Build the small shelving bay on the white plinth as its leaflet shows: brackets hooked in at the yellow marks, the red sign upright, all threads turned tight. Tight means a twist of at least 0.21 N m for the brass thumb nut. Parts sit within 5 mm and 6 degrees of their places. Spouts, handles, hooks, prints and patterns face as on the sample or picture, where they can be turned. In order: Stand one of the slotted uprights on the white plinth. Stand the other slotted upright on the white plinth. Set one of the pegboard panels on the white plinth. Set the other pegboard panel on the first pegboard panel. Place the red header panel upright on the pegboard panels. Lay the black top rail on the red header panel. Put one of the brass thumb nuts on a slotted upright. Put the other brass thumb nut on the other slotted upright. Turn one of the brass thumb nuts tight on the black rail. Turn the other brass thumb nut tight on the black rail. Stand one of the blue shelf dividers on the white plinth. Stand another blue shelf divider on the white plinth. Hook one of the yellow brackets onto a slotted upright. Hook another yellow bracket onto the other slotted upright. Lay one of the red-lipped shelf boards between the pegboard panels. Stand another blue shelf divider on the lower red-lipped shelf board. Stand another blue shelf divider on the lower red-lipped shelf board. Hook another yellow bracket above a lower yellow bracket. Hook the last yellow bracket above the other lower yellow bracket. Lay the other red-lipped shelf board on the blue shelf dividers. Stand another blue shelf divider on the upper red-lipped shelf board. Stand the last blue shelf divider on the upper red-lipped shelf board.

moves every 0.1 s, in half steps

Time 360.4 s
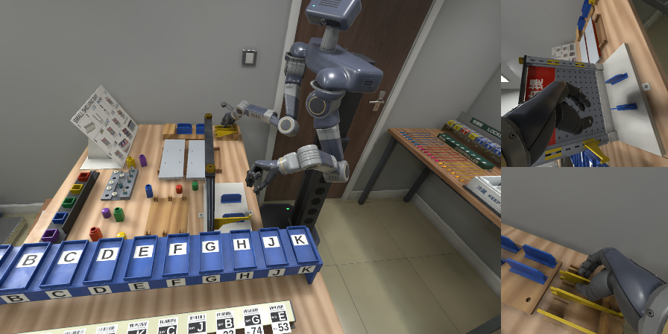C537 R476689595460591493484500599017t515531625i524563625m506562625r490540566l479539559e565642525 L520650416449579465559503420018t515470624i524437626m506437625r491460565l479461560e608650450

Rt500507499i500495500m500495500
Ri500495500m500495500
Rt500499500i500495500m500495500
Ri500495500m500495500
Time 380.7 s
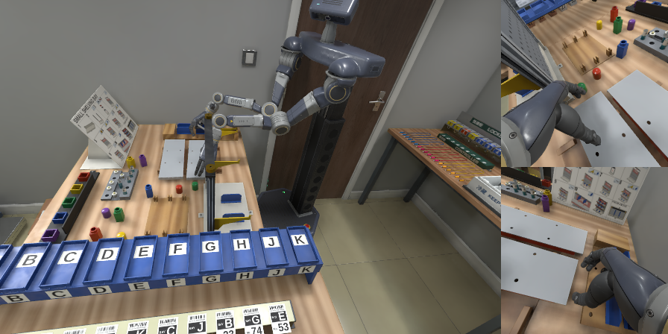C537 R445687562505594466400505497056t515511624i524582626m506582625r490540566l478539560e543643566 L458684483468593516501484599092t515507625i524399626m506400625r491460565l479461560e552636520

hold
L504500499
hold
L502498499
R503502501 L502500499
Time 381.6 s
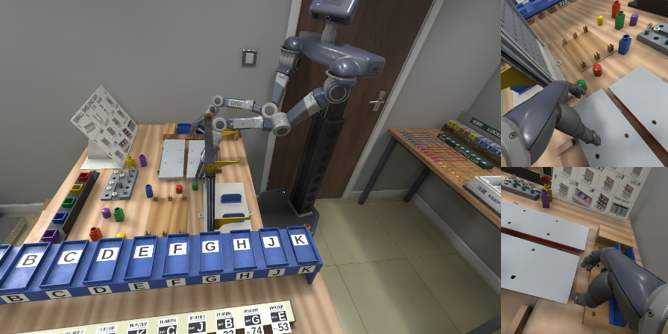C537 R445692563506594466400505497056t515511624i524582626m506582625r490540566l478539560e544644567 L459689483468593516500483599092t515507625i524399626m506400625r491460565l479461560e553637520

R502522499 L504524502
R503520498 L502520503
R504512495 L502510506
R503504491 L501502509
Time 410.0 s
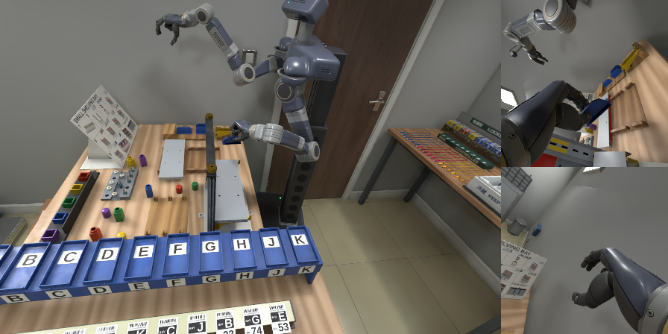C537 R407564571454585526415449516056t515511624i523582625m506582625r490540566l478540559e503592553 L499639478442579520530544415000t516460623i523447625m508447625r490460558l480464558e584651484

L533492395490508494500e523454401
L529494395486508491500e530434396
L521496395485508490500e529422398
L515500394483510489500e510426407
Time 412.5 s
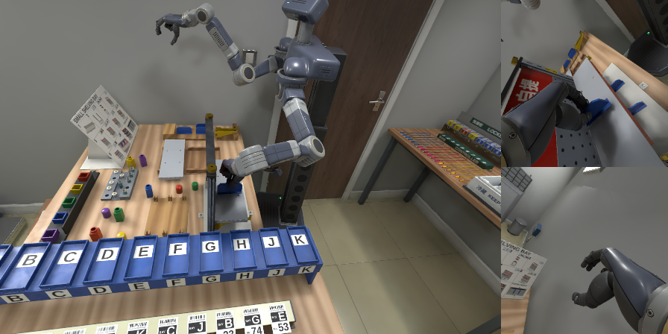C537 R407564571454585526415449516056t515511624i523582625m506582625r490540566l478540559e502593553 L498646412470595498512502401000t516460623i523447625m508447625r490460558l480464558e567617434

L501504503503504499500
L501506503503506499500
L502506501
L503508502
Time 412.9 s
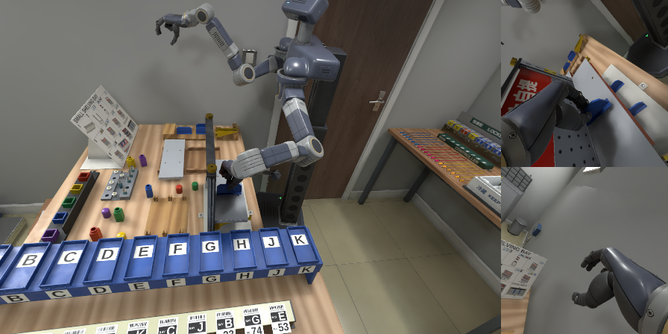C537 R407564571454585526415449516056t515511624i523582625m506582625r490540566l478540559e502593553 L498648412470595501509504400000t516460623i523447625m508447625r490460558l480464558e566617433

L503510502
L503512502
L502510504
L501506503
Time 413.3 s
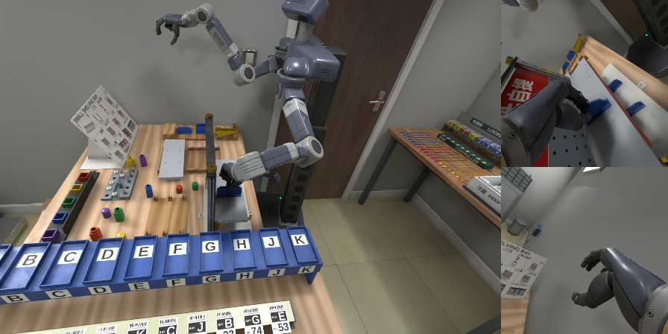C537 R407564571454585526415449516056t515511624i523582625m506582625r490540566l478540559e502593553 L498650412470595501509504400000t516460623i523447625m508447624r490460558l480464558e566618434

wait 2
Lt502481492i498510496m498510495l500501501
Lt501494498i499503499m499503499
Lt500501500i500499500m500499500l500499500
Lt500502500i500498500m500498500l500499499
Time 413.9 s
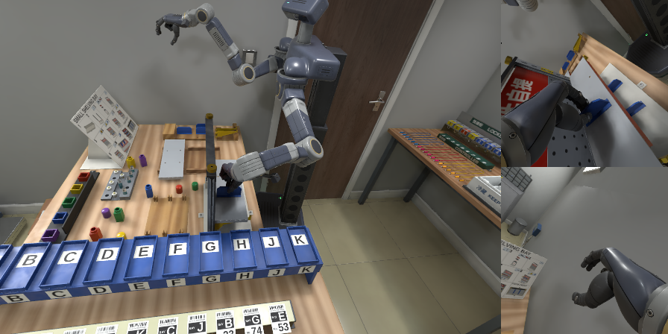C537 R407564571454585526415449516056t515511624i523582625m506582625r490540566l478540559e502593553 L498651412470595501509504400001t516462624i522445625m508446625r490460558l479464558e566618434

Lt500503500i500497500m501497500
Lt500504500i500496500m500496500
L503498502t500507500i501493500m500491500r500500502l501499501
Lt499505500m500493500r500499505l500499501
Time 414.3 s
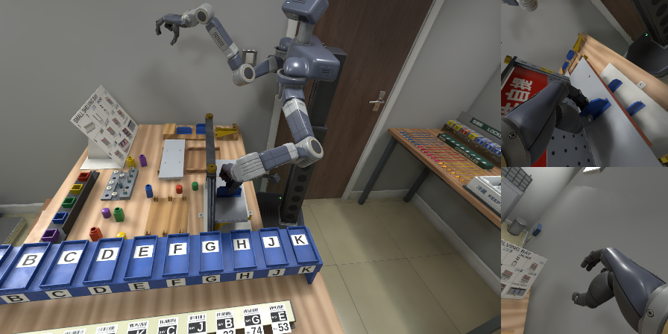C537 R407564571454585526415449516056t515511624i523582625m506582625r490540566l478540559e502593553 L498651412470595501509504400013t516467624i523440625m508439625r490460559l479463558e566618434

Lm499495500l500498502
Lr500500503l500499500
Lm498500500r500501503l500499500
Lt500501501r500500502l500499500
L502496501r500500502
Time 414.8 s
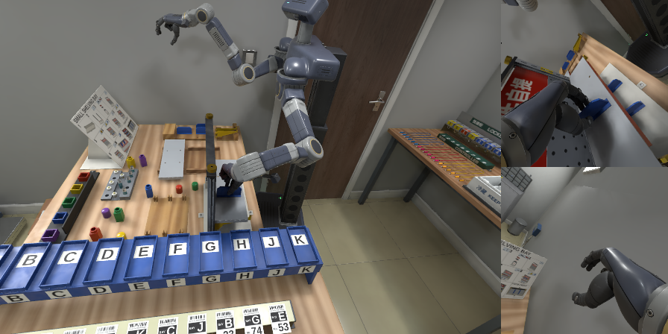C537 R407564571454585526415449516056t515511624i523582625m506582625r490540566l478540559e502592553 L498651412470595501509504400017t515470624i523437625m506437625r490460564l479461559e566618434

L505486503r500500502
L507474504
L510464504
L508470505e495496497
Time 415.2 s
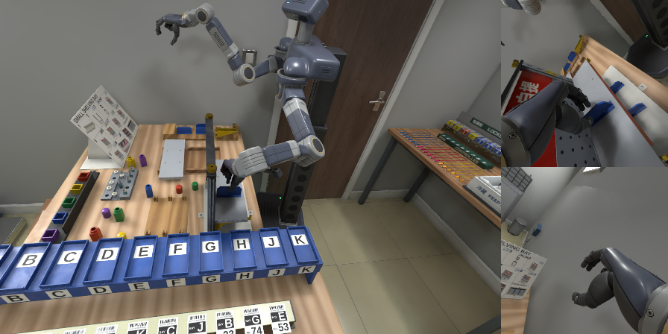C537 R407564571454585526415449516056t515511624i523582625m506582625r490540566l478540559e502593553 L499645412470595501509504400018t515470625i523437625m506437625r490460566l479461559e567617433

L505484503
hold
hold
hold
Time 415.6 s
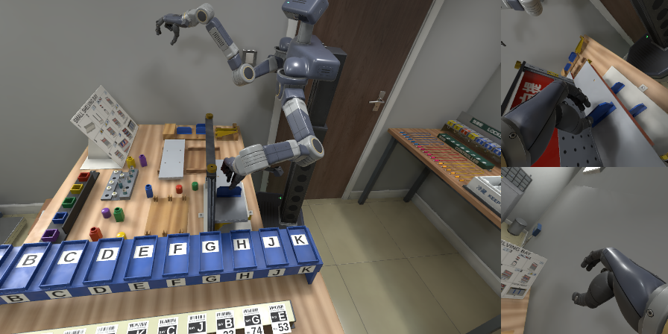C537 R407564571454585526415449516056t515511624i523582625m506582625r490540566l478540559e502592553 L499644412470595501509504400018t515470625i523437625m506437625r490460566l479461559e566617433

L507492504497498505500
L510484506492494509500
L513478506487492513500
L514476509486490515500
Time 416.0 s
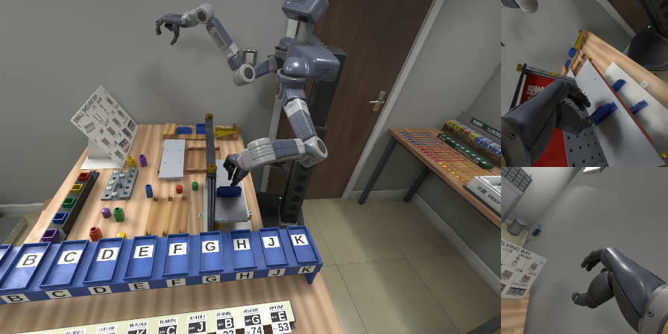C537 R407564571454585526415449516056t515511624i523582625m506582625r490540566l478540559e503592553 L501641412463593493513498401018t515470625i523437625m506437625r490460566l479461559e571619435

L511480524489490514500
L507484542491490514500
L499492568495494511500e531532534
L492498595501496510500e533530538
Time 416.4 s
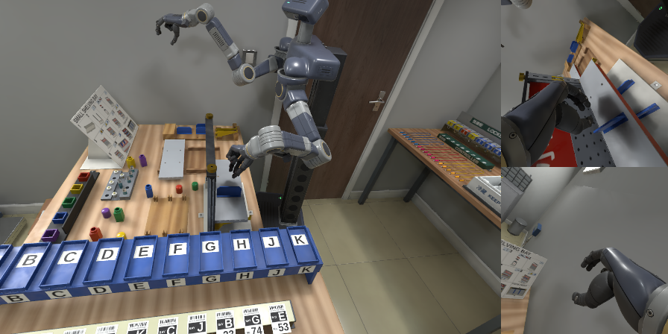C537 R407564571454585526415449516056t515511624i523582625m506582625r490540566l478540559e502592553 L501639423455588485520494402018t515470625i523437625m506437625r490460566l479461559e578625442

L488504608505498508500
L487508610505498508500
L484512608505498508500
L480514606505498508500e507540545
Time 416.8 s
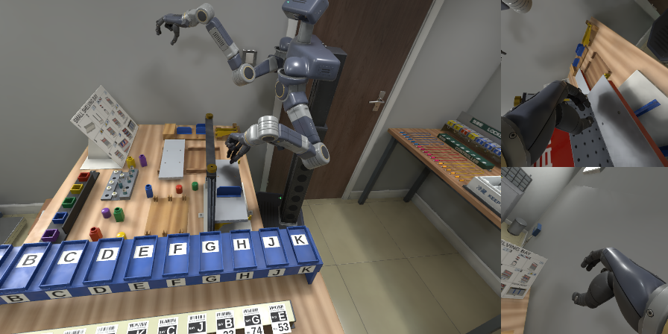C537 R407564571454585526415449516056t515511624i523582625m506582625r490540566l478540559e503592553 L497641447451586487522497402018t515470625i523437625m506437625r490460566l479461559e582634452

L479518605503498507500e510530540
L479520605504498505500
L475522603504500505500
L471526602504500505500
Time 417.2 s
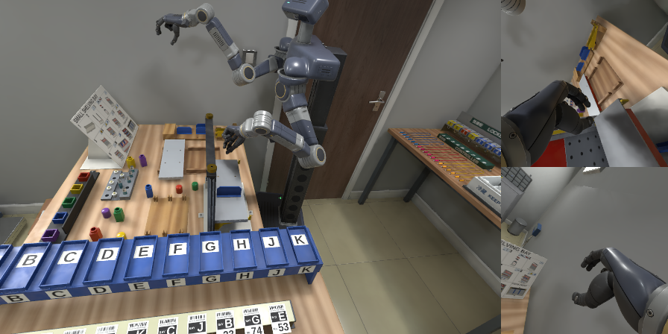C537 R407564571454585526415449516056t515511624i523582625m506582625r490540566l478540559e502592553 L491646469448584488523500403018t515470625i523437625m506437625r490460566l479461559e582642461

L467528600
L466530599503500502500
L464530598503500502500
L462532594
